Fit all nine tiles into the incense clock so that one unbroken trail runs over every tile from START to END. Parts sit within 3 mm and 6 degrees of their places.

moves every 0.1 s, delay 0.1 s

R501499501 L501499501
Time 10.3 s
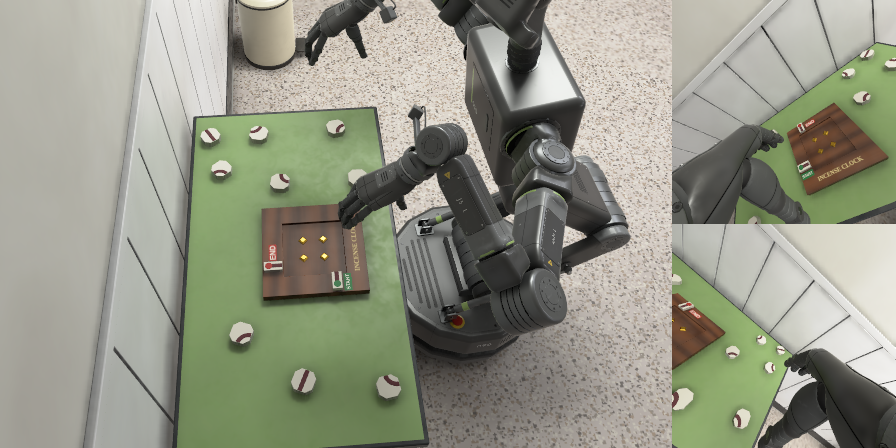C557 R502736512500600500401500485096t515488623i521606624m504606625r487607622l472604602e529709592 L519748417500600500599500515096t515512623i521394624m504394625r487393622l472396602e581731358

Lm500502500
Li498500500m500519499r500511501l500502501
Li496500500m500544485r500542494l502524507
Li495500500m501555462r502564467l506554496
Lm502541456r503551448l507561468
Li498500500m502518469l504538454
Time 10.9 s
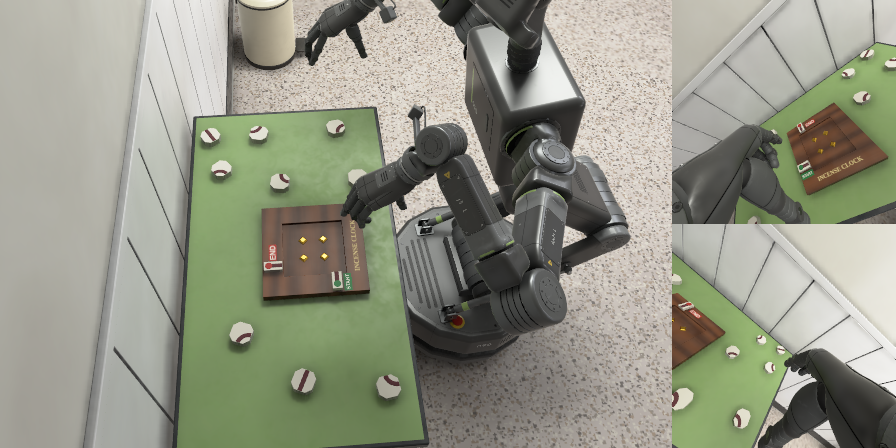C557 R502736512500600500401500485096t515488623i521606624m504606625r487607622l472604602e529709592 L519749417500600500599500515076t515512623i517395624m505447600r488450603l476437606e581731358

Lm501504487r501504479l502511463
Lm501501493l500500483
Lr500500495l501500494
Rm500498500 Ll500500498
Ri498500500m500481499r500489501l500498501 Lm500500499r500500498
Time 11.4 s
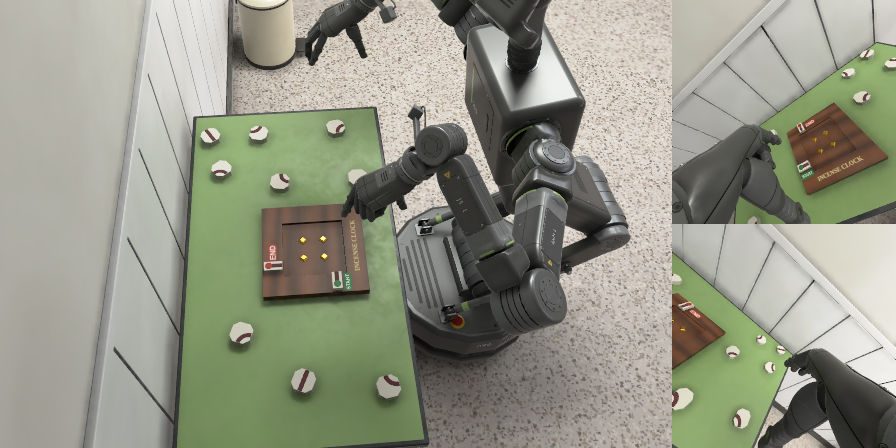C557 R502736512500600500401500485096t515488623i521606624m504606625r487607622l472604602e529709592 L519749417500600500599500515072t515512623i515395624m507456575r490460567l479461560e581731358

Ri496500500m500456485r500458494l502476507 Lr500499499
Ri495500500m502445462r502437467l506446496
Rm502458456r503449447l507439468
Ri498500500m502482469r502476456l505461455
Rr501496479l501489465
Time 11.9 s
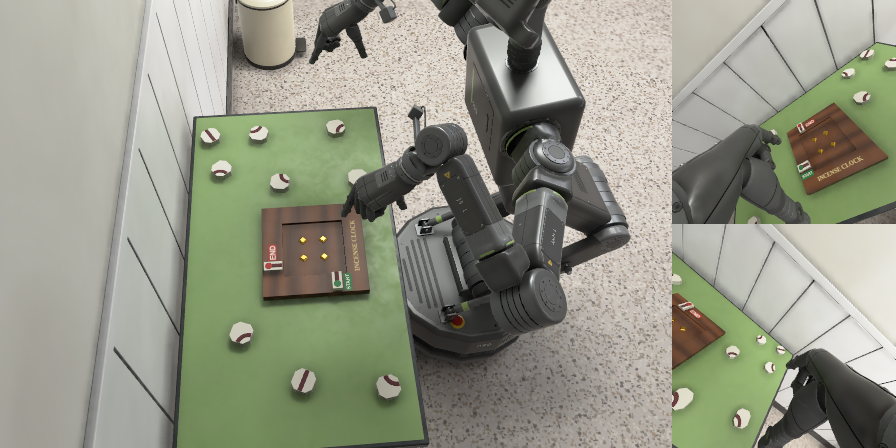C557 R502736512500600500401500485072t515488623i516604624m506545585r490540581l478542587e529709592 L519749417500600500599500515072t515512623i515394624m507456575r490460566l479461560e581731358

Rm500499494l500501483
Ri500499500m500500495r500501495
R499500500t500506501i500494501r500501496l501500497 L501500503500501500500t500494501i500505501
R496503500t500511501i500489501 L500501506500502500500t500489501i500511501
R485510501500502500500t500512501 L498506518500507500500t500489501i500511501
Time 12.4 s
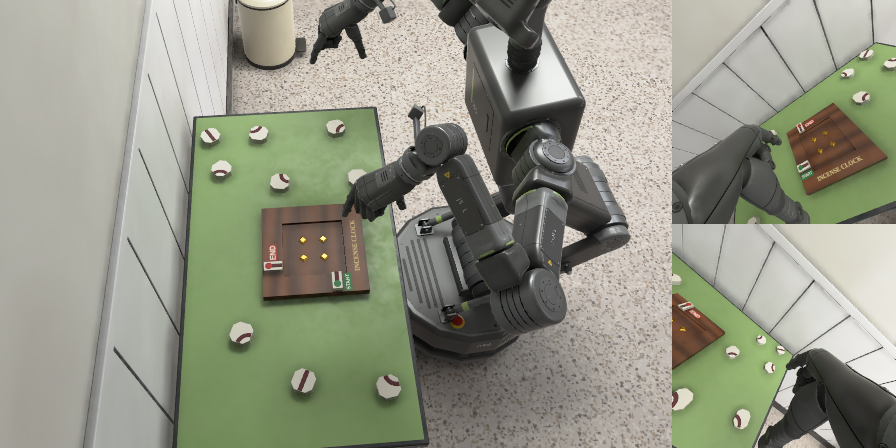C557 R501736512500600500401500485063t515494624i516599625m506544574r490540567l479539560e528709592 L519749418500600500599500514063t515506624i516400625m507456575r490460566l479461560e581731358

R472519501500504500500t500506500i500493500 L495512532500513500500t500488500i500512500
R459527501500505500500t500503500i500498500 L492519546500519500500t500488500i500506500
R450534501500505500500t500508501i500491501m500500499r500500499l500500499 L490523556500523500500t500494500i500506500
R446537501500506501500t500503500i500499500m501500500e487519492 L489524561500524500500e458506520
R445537501500506501500t500501500e487518490 L490524562500525501500t500491500i500511500m500500498r500500498l500500499e458506524
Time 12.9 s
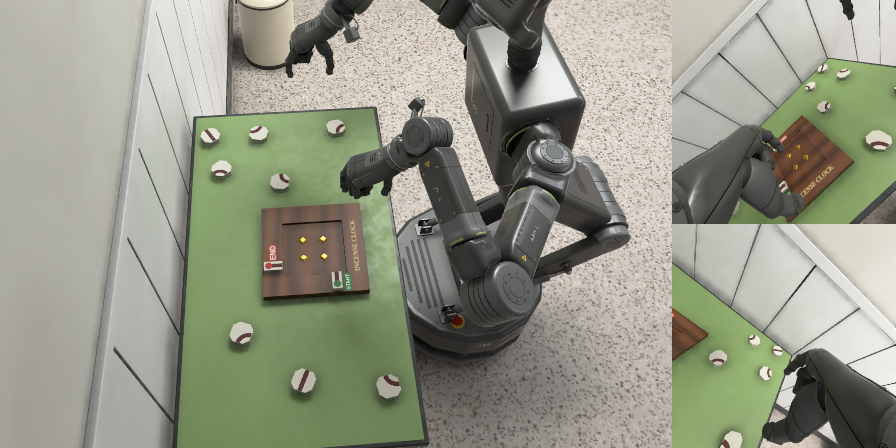C557 R483749512501600500400501492048t515504625i516589626m506544574r490540566l479539559e524716591 L516758438501600499599499485044t515493624i516412625m507456575r490460566l479461560e569733363

R446536501499506501500e487517487 L491524562501525501500t500497500i500503500m499500500r500500499l501500500
R445537500499506501500i499501500m499500500 L491525562501525501500t500492500i500508500m500500499l500500499
R445536500500507501500m499500500l500500501 L490525561501525500500t500503500i500497500m500500501r500500501l500500501
R445537500500507501500 L489525561501525500500
R445537500500506501500 L489524561501525500500
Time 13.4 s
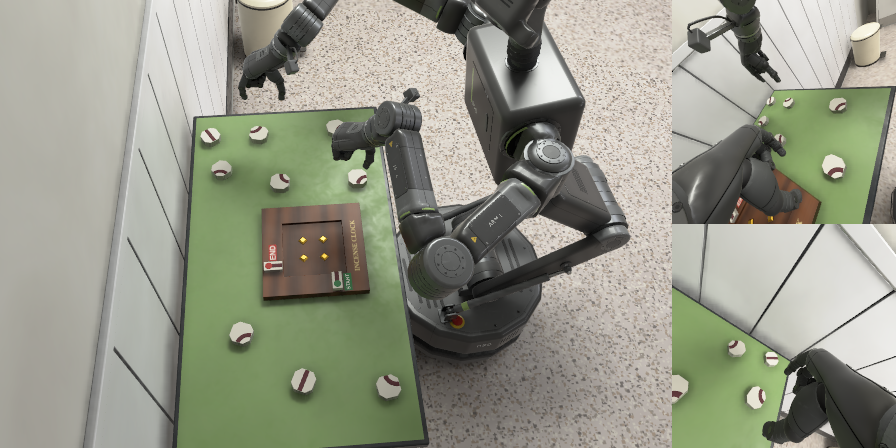C557 R454768512501600500400501503050t515503624i515591625m506544574r490540566l479539559e517725583 L510771469501600499583499444036t515488624i516419625m506456574r490460566l478461559e547738378

R445537500500506501500e485518469 L490524561500525501500
R446537499500506502500e485518464 L490525561501525501500
R447538499500506502500 L490526561501525501500
R455537499500505501500 L490527560501525501500
R467530499499504501500 L490528558501524501500e482516551
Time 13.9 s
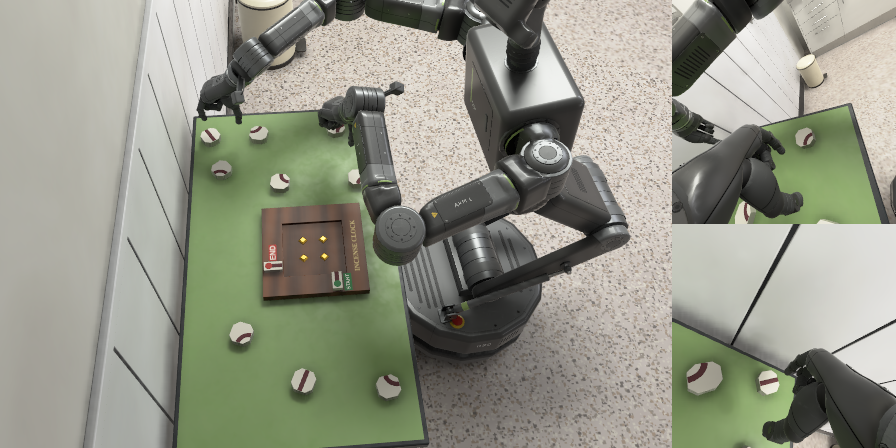C557 R427789512501600500401501514049t515503624i515591625m506544574r490540566l479539560e509735566 L505784501501600499551499414040t515491624i516416625m506456574r490460566l478461560e531748401

R481519499499503502500 L491527550501520500500
R492509500 L493523537501515501500
L496516521501509501500
R501499498 L499508508
L500503501500501500500
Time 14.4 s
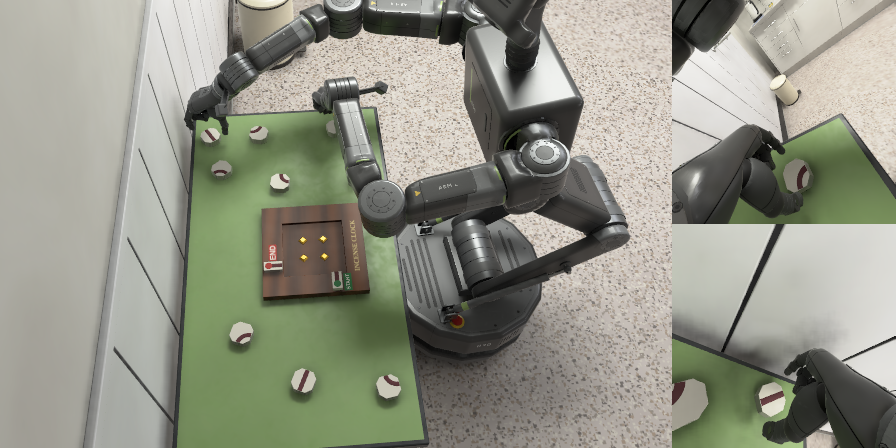C557 R419796513500600500401500517049t515503624i515591625m506544574r490540566l479539560e507742557 L502796520500600500525500403040t515491624i516416625m506456574r490460566l478461560e526755421

hold
hold
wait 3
R502497499 L501498498
L502497498
R502497499
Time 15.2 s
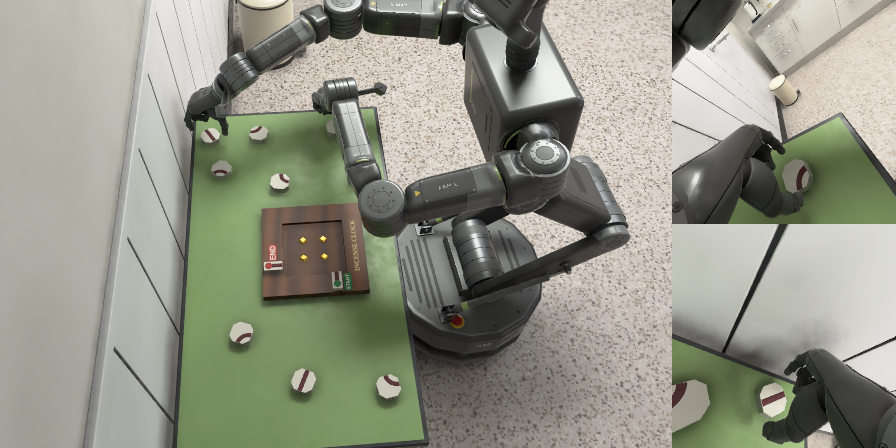C557 R419796512500600500401500517049t515503624i515591625m506544574r490540566l479539560e507742557 L501796520500600500525500403040t515491624i516416625m506456574r490460566l478461560e526755422

hold
hold
hold
L501503499t500495500i500505500
L500507500
L500510500t500495500i500505500
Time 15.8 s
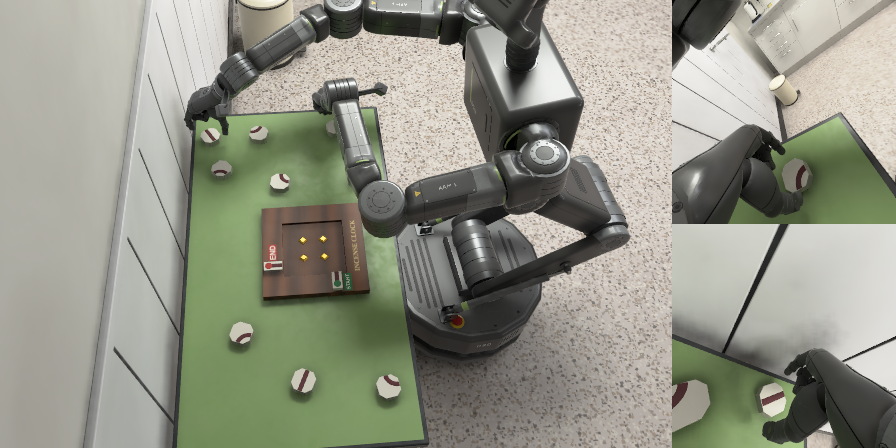C557 R419796512500600500401500517049t515503624i515591625m506544574r490540566l479539560e507742557 L501798520500600500525500403035t515488624i516419625m506456574r490460566l478461560e526756421

L501510500t500496500i500505500
L502508499t500497500i500505500
L501506499t500497500i500505500
Lt500501500i500504500
Lt500499500i500501500
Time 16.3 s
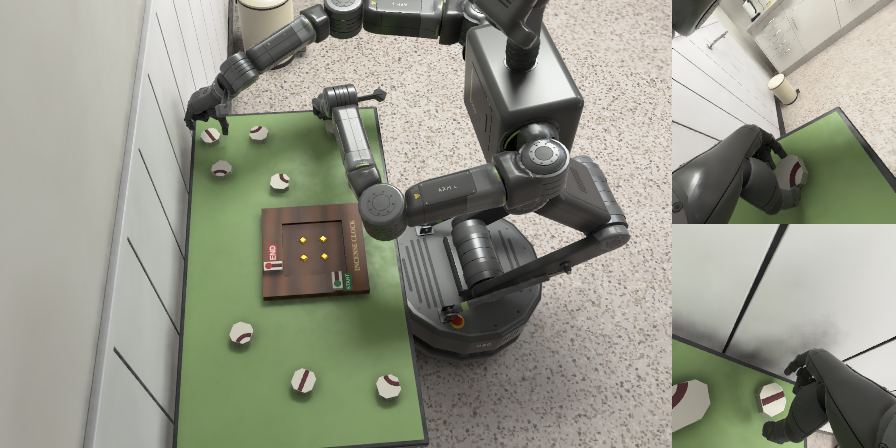C557 R419796512500600500401500517049t515503624i515591625m506544574r490540566l479539560e507742557 L501802520500600500525500403029t515484624i516425625m506456574r490460566l478461560e526758422

L501499499t500494499i500504499m500500499r500500499l500500499
Lt501489499i501508499m500500497r500500497l501500497
Lt501488498i501510498
L501496499m500500497r500500497l501499497
L501491499t501488498i501512498m500500497r500500497l501500497
L500483493500497501500m500500497r500500497l501500498
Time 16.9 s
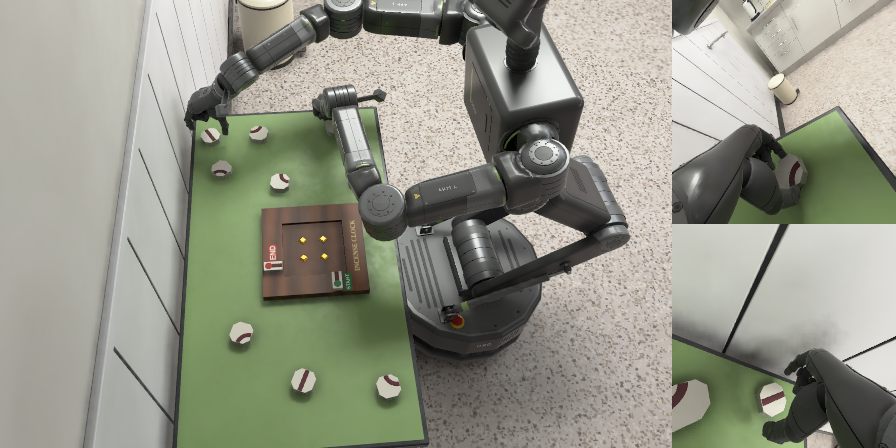C557 R419796512500600500401500517049t515503624i515591625m506544574r490540566l479539560e507742557 L501801520500600500525500403026t515482624i516426625m506456571r490460563l479460556e526758421

L500476482500493500500m500500497r500500497l500500498
L498475467500488500500e505485470
L495479451500482500500m500500497r500500497l500500498e511486457
L494487440500478500500e517491449
L494493435500476500500m500500497r500499498l500499498e523496447
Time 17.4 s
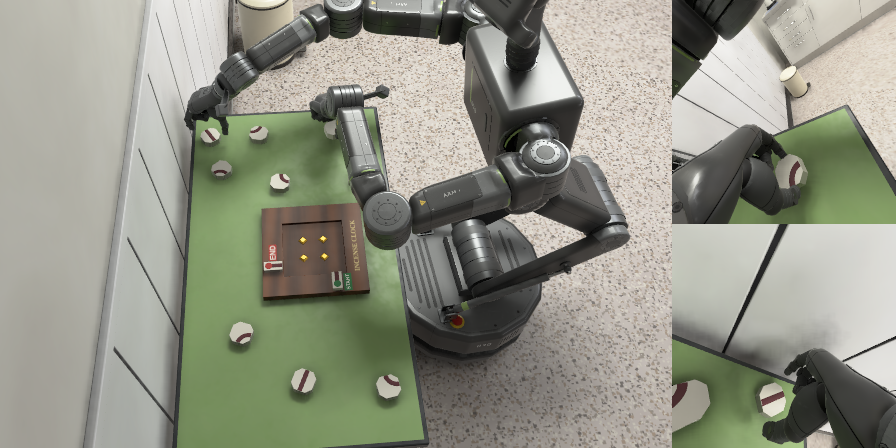C557 R419796512500600499401500517049t515503624i515591625m506544574r490540566l479539560e507741557 L500792508500600500540500408026t515482624i516426625m506456567r491460559l479460554e528752410

L494498434500475500500e526498450
L493499434500474500500m500499498r499499499e529498453
L494500434500475500500
L493498434500475500500m500499498r499499499l500499499
L493499434499475499500
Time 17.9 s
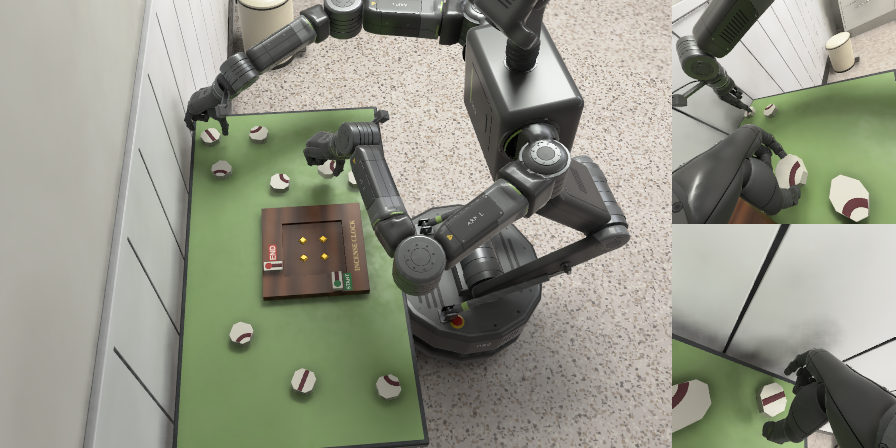C557 R419796512500600500401500517049t515503624i515591625m506544574r490540566l479539560e507742557 L495790471499600501578501438027t515482624i516426625m506455564r490459557l479459552e546751380

L493499433499474499500
L494499435499475500500t500489499r500498499e534495472
L493499434499475500500e534494474
L494499436499475500500e531495479
L494501436500475500500e529497483
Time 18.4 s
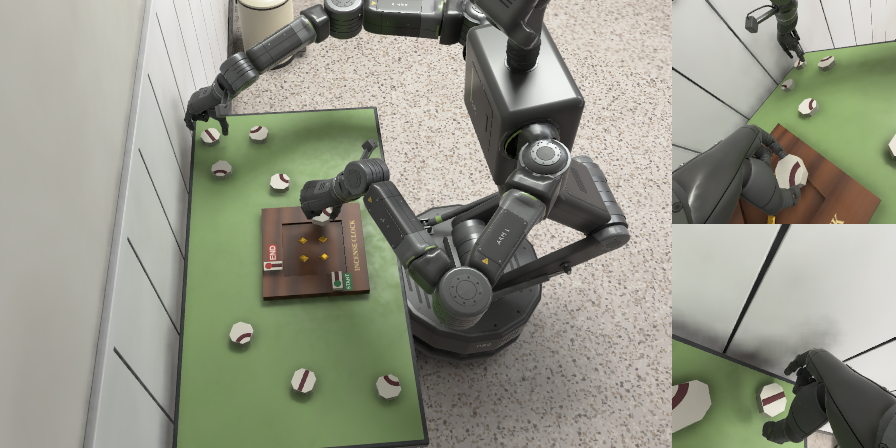C557 R420796512500600500401500517049t515503624i515591625m506544574r490540566l479539560e507742557 L491791437500600500598500478027t515483624i516427625m506455562r490457556l478458551e563749366

R501498501 L494501446500479500500
L496503458499484500500
L498502476499491500500
L499501489499495500500
hold
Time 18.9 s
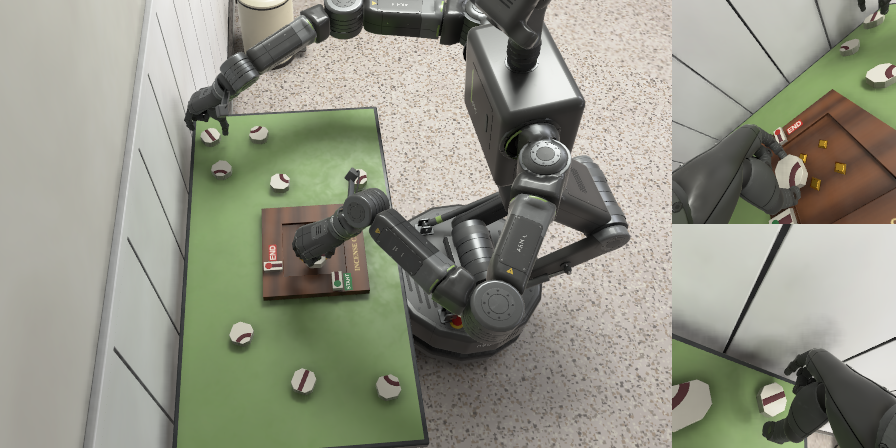C557 R420796512500600500401500517049t515503624i515591625m506544574r490540566l479539560e507741557 L489792415500600500600500507027t515483625i516427625m506455562r490457556l478458551e571749362

hold
hold
hold
hold
L501499503
hold
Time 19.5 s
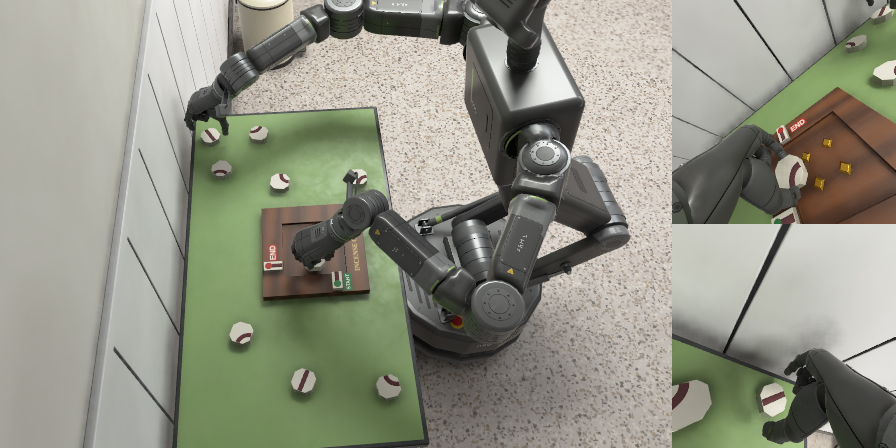C557 R420796512500600500401500517049t515503624i515591625m506544574r490540566l479539560e507741557 L489792415500600500600500508027t515483625i516427625m506455562r490457556l478458551e571749362

hold
L501498501
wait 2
R501500501t499504500i500495500 L500499501t502488498
R501502501 L500501501
R501504502t500504500i501495500 L501503500
R500505502t500504500i500495500 L501504500
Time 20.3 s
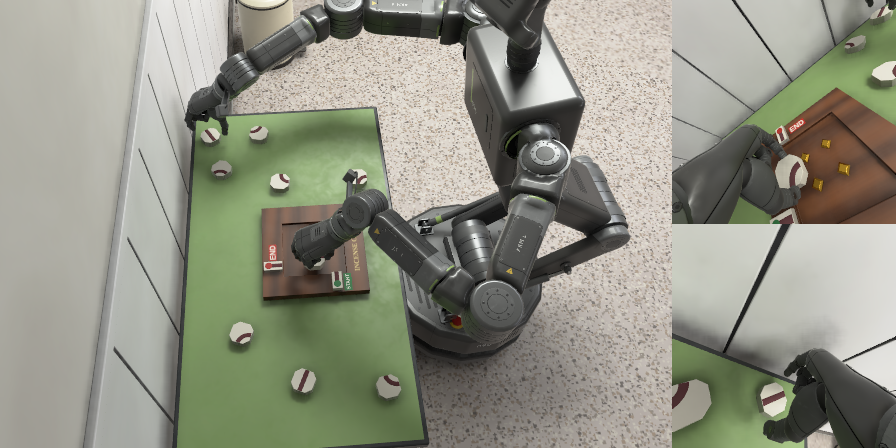C557 R420797512500600500401500517044t515506624i515587625m506544574r490540566l479539560e507742557 L489793415500600500600500508027t516483624i516427625m506455562r490457556l478458551e571749362

R500505502t500504500i500495500 L501504500
R501505501t500504500i500495500 L501504501
R501505501t500503500i500495500 L501504501
R501505501t500503500i500495500 L501504501
R501505501t500503500i500495500 L501504501
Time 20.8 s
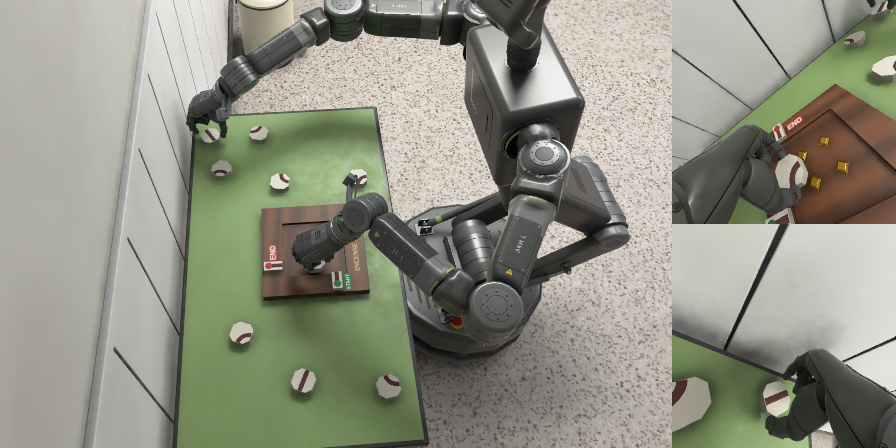C557 R419799512500600500401500517036t515511624i515580625m506544574r490540566l479539560e507743557 L489795415500600500600500508027t516483624i516427625m506455562r490457556l478458551e571750362

R501504501t500504500i500495500 L501504501
R501502501t500504500i500495500 L500504501
R501500501t501500500i500499500 L500502501t500488498
Rt501504500i501496500m500500499l500500499 L501501501
Rt501509499i501492499m500500497r500500498l500500497 L501500501
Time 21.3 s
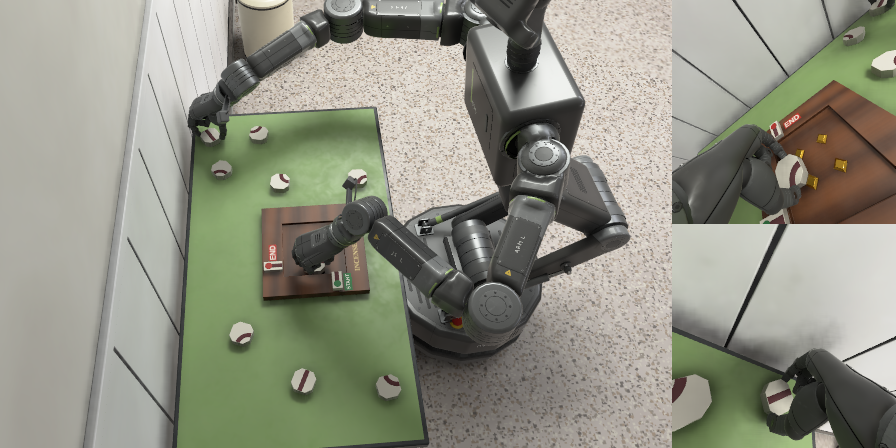C557 R419801512500600500401500517032t515513625i515576625m506544574r490540566l479539560e507744557 L489798415500600500600500508027t515483624i516427625m506455562r490457556l478458551e571752362

Rt500512499i501489498r500500497l501500497
Rm500500497r500500497
Rt500513499i501487498m500500497r500500497l501501497
Ri501488498m500500497r500500497
Rm500500497
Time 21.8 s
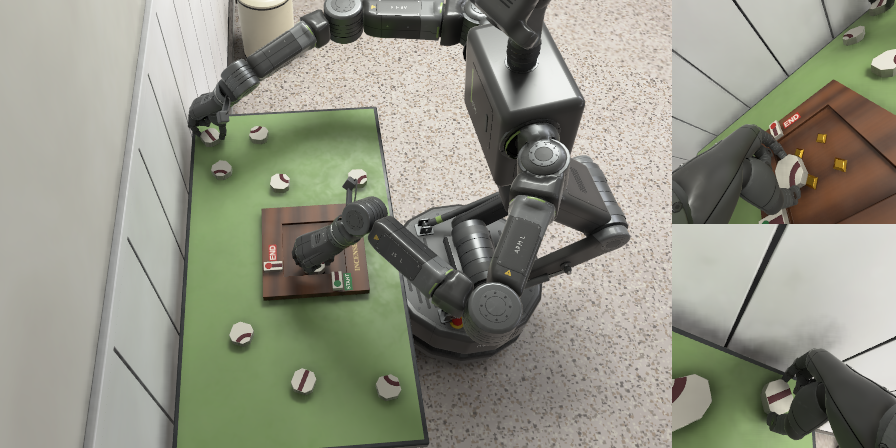C557 R419801512500600500401500517029t515515625i515574625m506544570r490540562l479539556e507745557 L489799415500600500600500508027t515482624i516427625m506455562r490457556l478458551e571752362

Rt501512498m500500497r500500497l500500498
R501500502
Rm501500497r500501497l500500498
R501500502
hold
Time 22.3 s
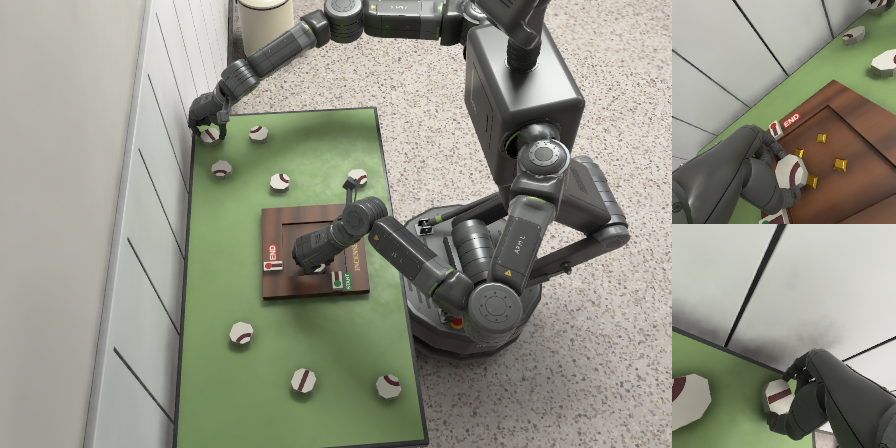C557 R419802513500600500401500517029t515515624i515574625m507544564r490541557l479540552e507745557 L489799415500600500600500508027t515482624i516427625m506455562r490457556l478458551e571752362

Rm500501498r500501499l500501499
hold
R501497501 Lt500493499i500506499
R501492501r499501499l500501499 L501498501t500499500i500501500
R505485497500498500500 Lt500501500i500499500
R511476489500495500500 Lt500502500i500499500
R521474479500492500500e501484507 L501496501t500502500i500498500
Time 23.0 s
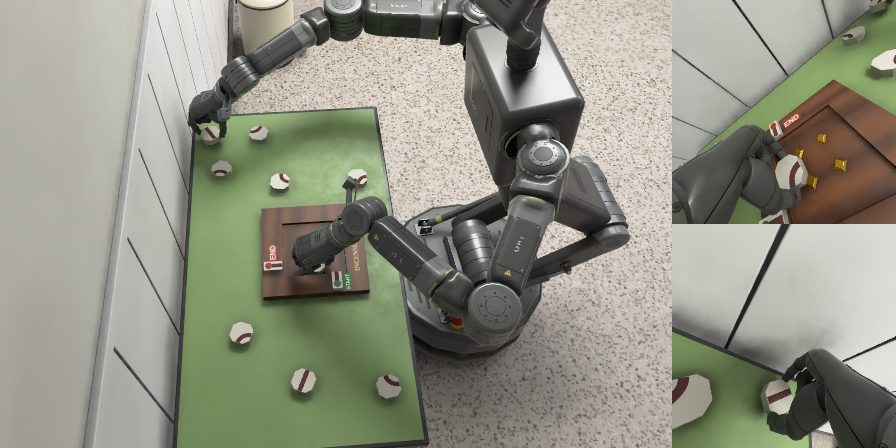C557 R420798512500600500401500515030t515515624i515574625m507545563r490542556l478542551e507743558 L489798415500600500600500508029t515484625i515425625m506455562r490457556l478458551e571752362

R531478468500487500500e501485508 L501494501t500503500i500498500
R539485460500484500500e501490506 L501490500t500507500i500492500m500501504r500501502l500501501
R543492455500482500500e501496502 L500487500t500511500i500487500m500501506r500502506l501502505
R544497454500482500500e500498498 L500486494500501500500t500508500i500489500r500501504l500501504
R544499454500481499500e499500493 L500489485500503500500t500505500m500500506r500502506l500501503
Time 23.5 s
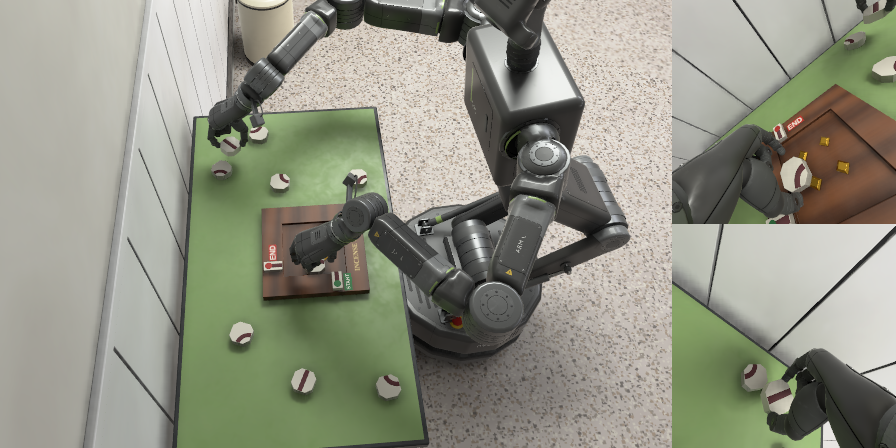C557 R437790493499600500401499490030t515515624i515574625m507545563r490542556l478542551e508737561 L489794415500600500600500508043t515493625i515414626m506456567r490458560l478460554e571750362

R544499454500481499500e498500490 L499492469500506500500m500500506r500501505l500500502
R544498454499482500500e498499487 L498494453500509500500
R545499454499481500500e497500482 L497498440500511500500m500500503l501500502
R544498454500481500500e498500480 L496498434500513501500r500500501
R543499454500482499500e498501476 L497499433500513501500l500500502
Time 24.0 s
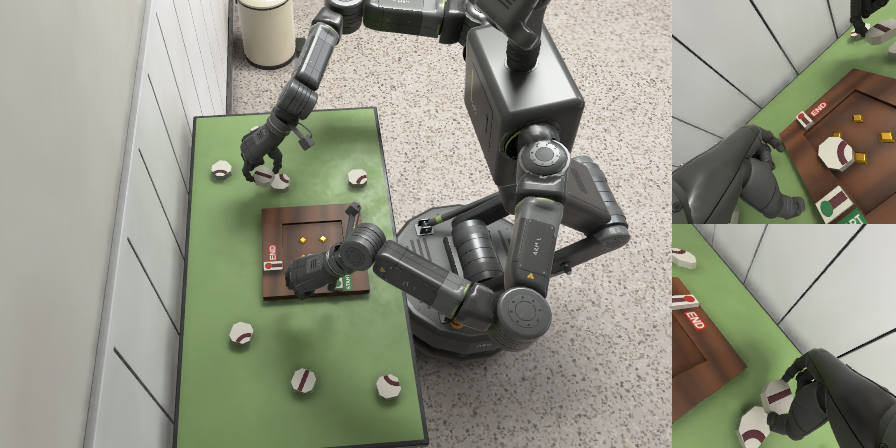C557 R459790469499600500409499458030t515515624i515574625m507545563r490542556l478542551e507737556 L487792393501600500600499494048t515496625i515411625m506456574r490459565l478460557e581748358

R543499454500482499500e499501474 L496498433500513500500l500500502
R543499455499482500500e500502474 L496500434500514500500
R542500457499482500500e500502470 L496502437499514501500
R538502462500484500500 L498506444499512501500
R529502471500488500500 L498507457499509501500
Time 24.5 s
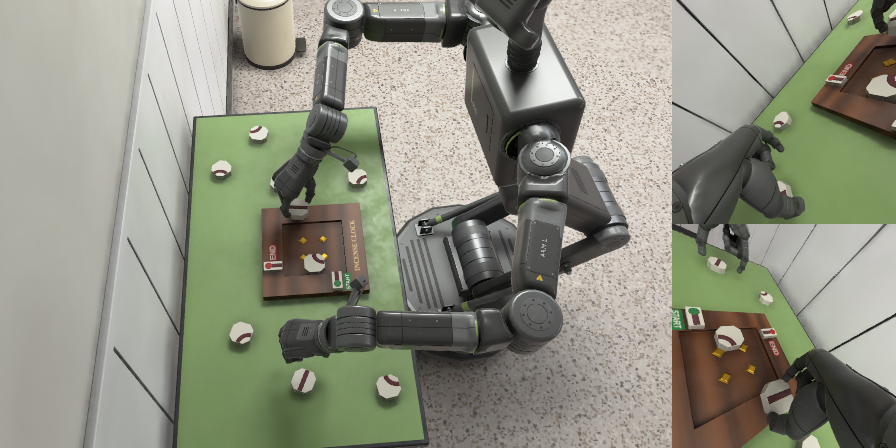C557 R483791444500600500429500430030t515515624i515574625m507545563r490542556l478542551e506738540 L485794357500600501595500469048t515496625i515411625m506456574r490460566l478460559e584748357

R518501482499492500500 L499507473499506500500
R509501493 L500504488
R503500499 L501501497
hold
R501499501
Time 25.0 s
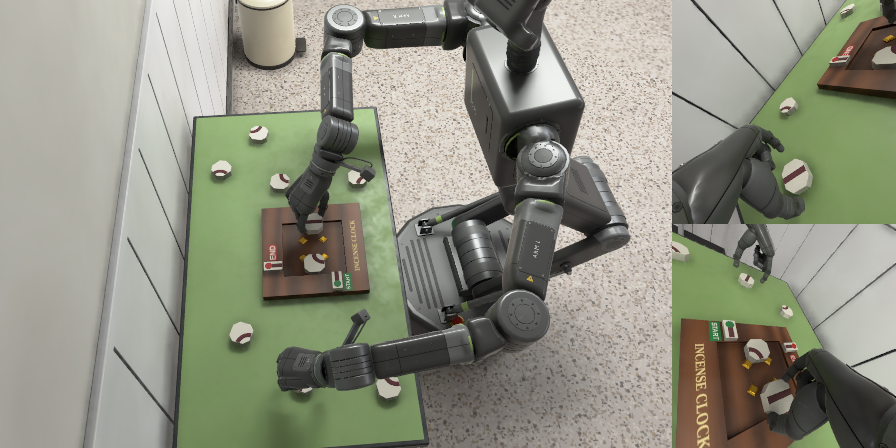C557 R487792438500600500434500425030t515515624i515574625m507545563r490542556l478542551e507739537 L484796349500600500593500464048t515496625i515411625m506456574r490460566l478460559e581749358

hold
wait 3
R500499501 L501499501t500496500i500505500
R500501501 L500502501
R500504501500499500500 L500504501t500496500i500505500
R500505501 L500505501t500496500i500505500
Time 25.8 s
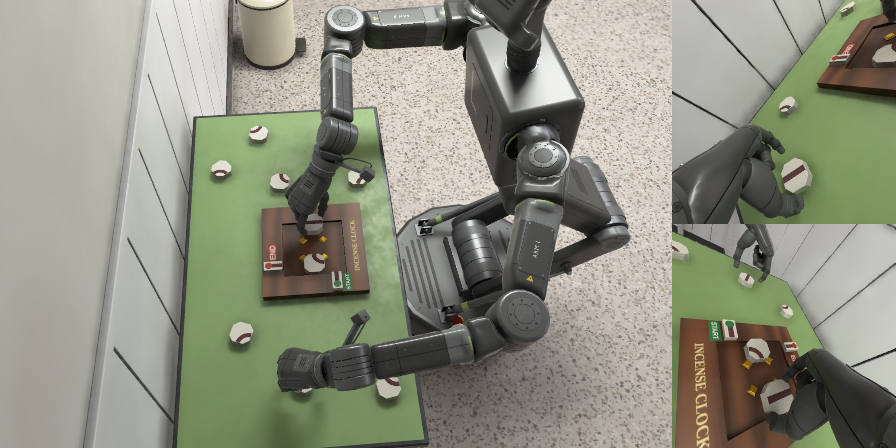C557 R487793438500600500434500425030t515515624i515574625m507545563r490542556l478542551e507740537 L484797349500600500593500464042t515493625i515416625m506456574r490460566l478460559e580750358

R500504501500500500500 L500504501i500505500
R501504501 L500504501t500497500i500505500
R501504501 L500504501t500497500i500505500
R501504501 L501504501t500496500i500505500
R501504501 L501503502i500505500
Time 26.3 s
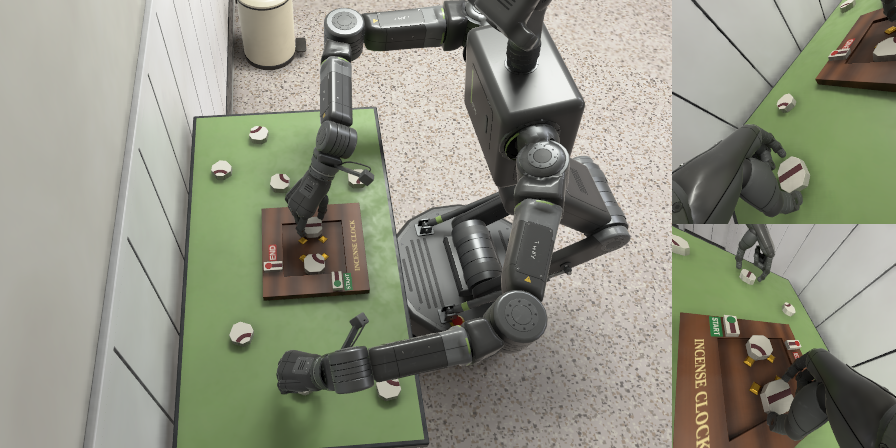C557 R487796438500600500434500425030t515515624i515574625m507545563r490542556l478542551e507741537 L484801349500600500593500464033t515488625i515423625m506456574r490460566l478460559e580751358

R501504501 L501502501t500496500i500505500
R501503501 L501501501t500496500i500505500
R501501501 Lt500495500i500502500
R501500501 Lt500497499i500503499
Lt501493499i501508498m500500498r500500498l501500499
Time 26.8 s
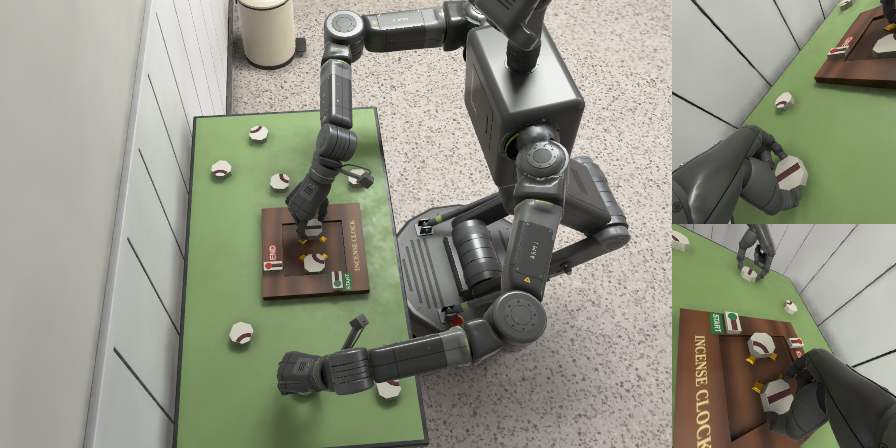C557 R487798438500600500434500425030t515515624i515574625m507545563r490542556l478542551e507742536 L484802349500600500593500464028t515485625i515427626m506456574r490460566l478460559e580751358

Lt501489498i501512497m500500497r500500497l501500497
Li501511498m500500497
Lt501488499i501511498m500500497r500500497
R501499501t501510499i501489498r500501500 Lm500500497r500500497l500500498
Rt500504500i500496500 L501494502m500500497l500500498
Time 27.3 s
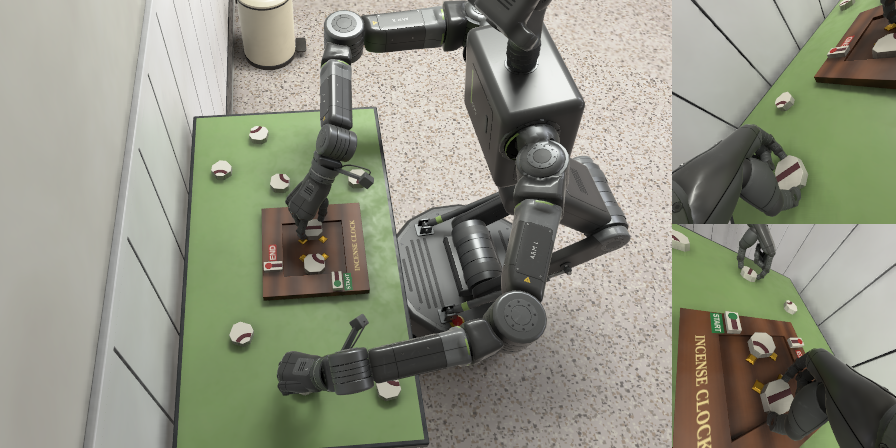C557 R487798438500600500434500425030t515515624i515574625m507545563r490542556l478542551e507743536 L484802349500600500593500464027t515484624i515428625m506456570r490460562l479460556e580751358

R501498501t500499500i500501500r500499500 L501488502m500500497r500500497l500499498
Rt500499500i500501500r500499500 L500480508500498500500
Rt500498500i500502500 L499475516500497500500m500500497r500499497l500499498e502488498
R501496502t500498500i500502500 L498476529500496500500e505489498
R501493502t500496500i500505500m500500501l500500501 L497481540500494500500t500489498m500500497r500499498l500499498
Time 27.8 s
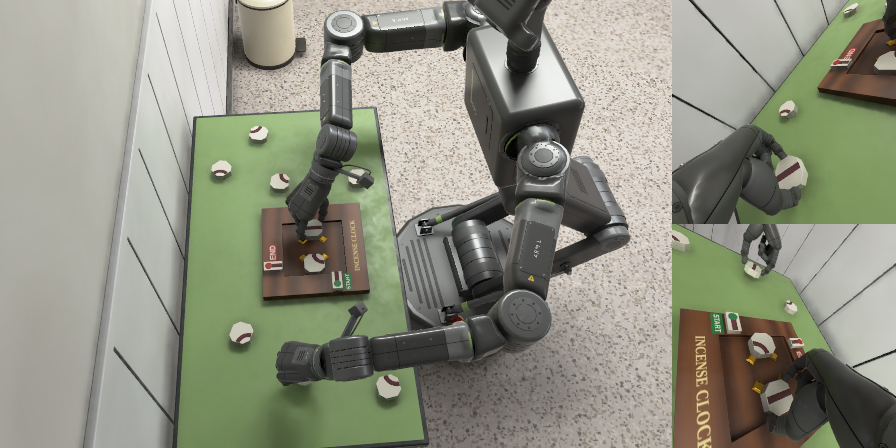C557 R487798438500600500434500425034t515512624i515577626m507545563r490542556l478542551e507742537 L483793355500600500595500468027t515484624i515428625m506456565r490459558l478459553e582747357

R500489502t500491500i500511500m500499505r500498503l500499501 L496488547500493500500
R499486502t500490500i500513500m500499506r500499506l501498505 L496494549500492500500
R496487510500501500500t500494500m500500506r500499505l500499503 L496498549500492500500m500499499r500499499l500500499
R491490521500502500500m499500506l501499505e499492517 L496499550500493500500
R483493538500503500500m499500505r500500502l501499504e498494532 L495498550500493500500
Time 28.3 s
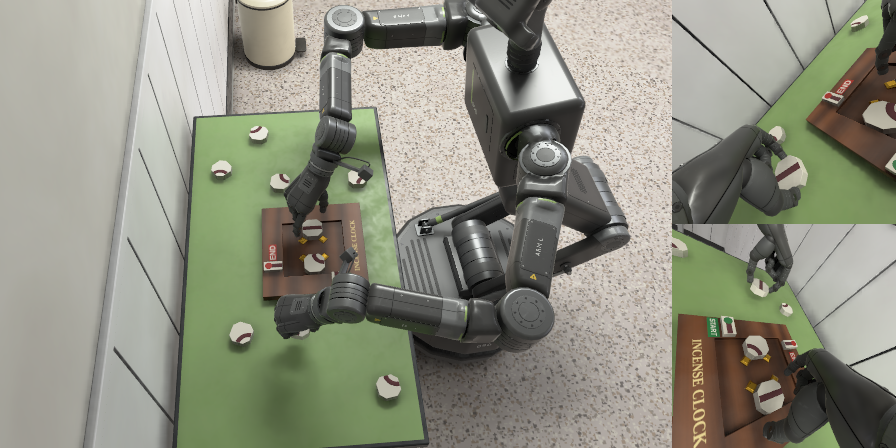C557 R486793441500600500434500425050t515503624i515591626m507544569r490540561l478540555e507740538 L481791377500600500598500480027t515484624i515428625m506455563r490458556l478458551e582747357

R477496552500504500500r500500502e500497545 L495497550501492500500
R472499561500505500500m500500502r500500502l500499502e502501551 L496498549501492500500
R470499564500505500500r500500502e506500552 L496498550500492500500
R470500565500505500500r500500502l500500501e509501550 L496500550500492500500
R471499564500505500500r500500502e512501547 L495498549500492500500
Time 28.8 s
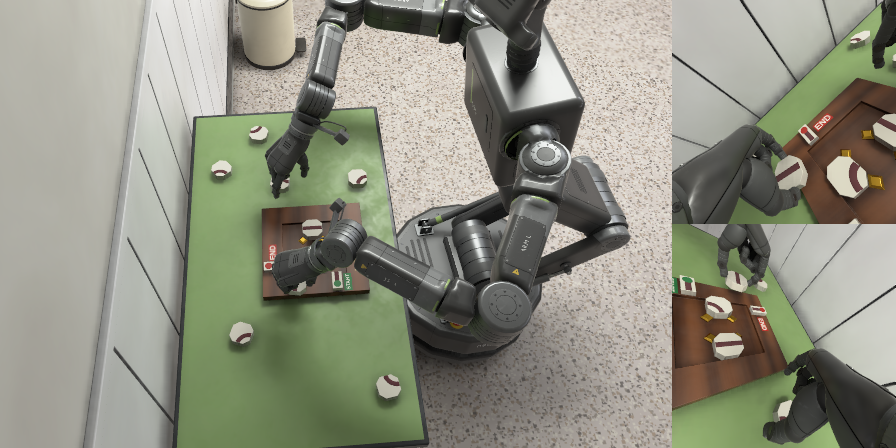C557 R472792468500600500428499431050t515503624i515591626m506544574r490540564l478539559e507738560 L479791402500600500600500493027t515484624i515428625m506455563r490458556l478458551e573747361

R471500564500505499500e514502544 L496500547500493500500
R471499564500505500500e515502540 L496500546500493500500
R470501564500506500500e516503536 L497502538500494500500
R472503561500505500500 L498502528500496500500
R477506550500504500500 L499502516500497500500
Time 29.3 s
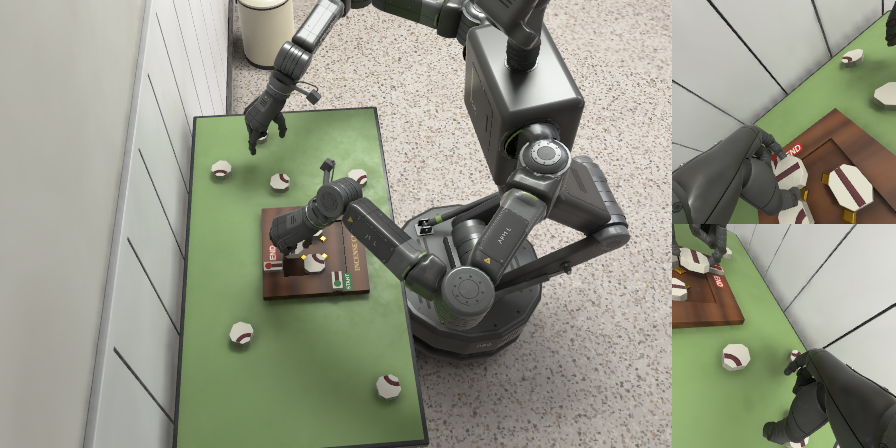C557 R457793501500600499422500438050t515503624i515591626m506544574r490540566l479539559e515739583 L476791424500600500600500505027t515484624i515428625m506455563r490458556l478458551e559749369

R484508535501503500500
R491507520 L501500501
R497503508
hold
R501499500
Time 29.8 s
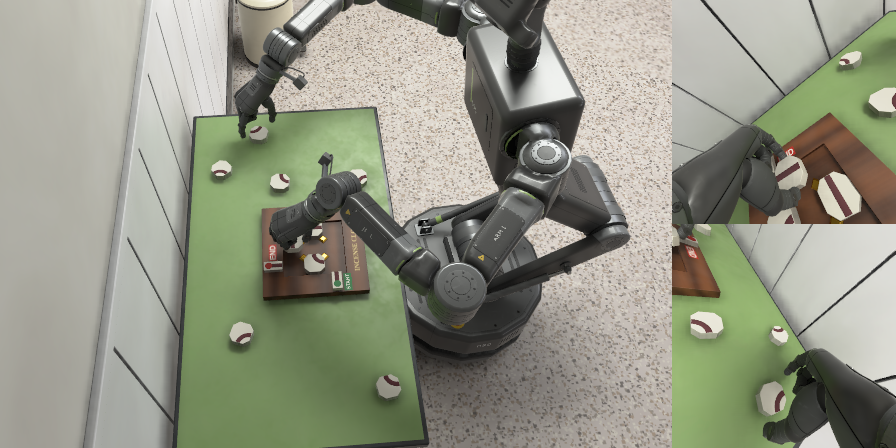C557 R451796514500600500420500441050t515503624i515591626m506544574r490540566l479539559e519742590 L476792427500600500600500507027t515484624i515428625m506455563r490458556l478458551e556749371

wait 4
R501499499 L501498498
hold
hold
hold
Rt500504500i500496500 L501500500
R500501500 L501502500
